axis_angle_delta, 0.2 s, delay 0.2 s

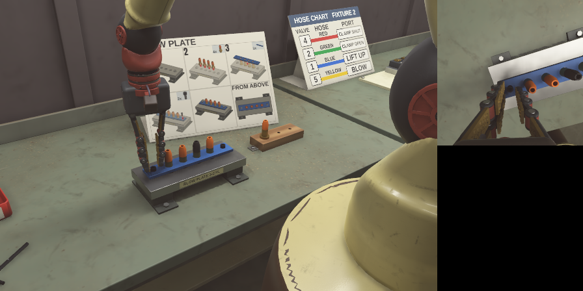R 573 -111 959, 0 0 -100, -58 -82 0, 20. Base. Camera 34 384 1392, 51 -71 -49, -81 -58 0

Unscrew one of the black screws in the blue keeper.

position: -0.1 0.1 -1.5; rotation: -0.17 -0.99 0.04 0.2
